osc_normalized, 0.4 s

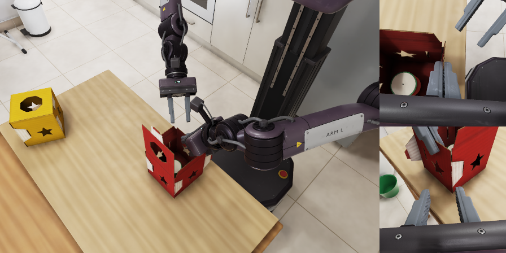R 395 -86 849, 52 70 -50, 80 -60 -1, 36. L 442 -10 870, 2 -64 -77, -100 0 -2, 1. Base. Camera 763 289 1495, -45 -41 -79, -72 70 5

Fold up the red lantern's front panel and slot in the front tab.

[0.000, 0.000, 0.000, 0.000, 0.000, 0.000, 0.35, -0.002, 0.001, 0.000, 0.000, 0.000, 0.000, 0.57, 0.000, 0.000, 0.000]
